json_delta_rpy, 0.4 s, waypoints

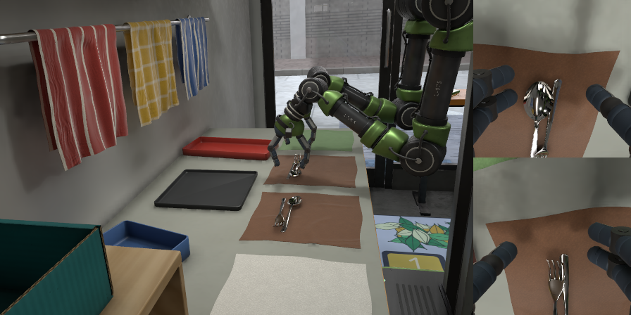R 471 -121 62, 0 0 -100, -100 1 0, 63, tips 0 -40 146, 12 39 147, -12 39 147. L 477 124 68, 1 2 -100, 100 0 1, 62, tips 0 39 146, 12 -41 147, -12 -38 147. Base. Camera 329 1328 515, 24 -91 -33, -97 -23 -6

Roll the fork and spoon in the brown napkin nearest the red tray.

{"right": {"position": {"x": 14.7, "y": 28.6, "z": 2.4}, "rotation": {"roll": 0.4, "pitch": -0.1, "yaw": 0.5}, "grip": 0.35, "thumb": {"thumb_x": 0.0, "thumb_y": 12.6, "thumb_z": -0.9}, "index": {"index_x": 0.0, "index_y": -11.8, "index_z": -0.9}, "middle": {"middle_x": 0.0, "middle_y": -12.0, "middle_z": -0.9}}, "left": {"position": {"x": 14.7, "y": -8.3, "z": -0.8}, "rotation": {"roll": -1.1, "pitch": 0.5, "yaw": 0.0}, "grip": 0.31, "thumb": {"thumb_x": 0.0, "thumb_y": -11.9, "thumb_z": 0.0}, "index": {"index_x": 0.0, "index_y": 12.8, "index_z": 0.0}, "middle": {"middle_x": 0.0, "middle_y": 11.7, "middle_z": 0.1}}, "base": {"forward": 0.0, "left": 0.2, "turn_left": 0.0}}
